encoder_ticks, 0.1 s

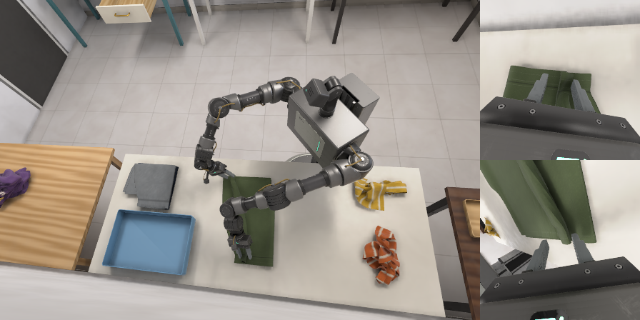R joints 102 15 -134 69 -41 61 -73, 552 -137 850, -45 42 -79, 61 -50 -61, 46. L joints 93 -9 -147 36 -79 11 0, 700 280 846, 18 64 -74, 73 -60 -34, 46. Torso joints 651. Base. Camera 643 477 2270, -12 -42 -90, -85 51 -12
3209,2217,522,2835,1579,2747,1223,46,3110,1945,380,2463,1145,2177,2047,46,651,0,0,2048

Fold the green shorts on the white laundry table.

3218,2216,518,2831,1576,2759,1221,49,3122,1945,387,2474,1142,2175,2045,48,651,0,0,2048
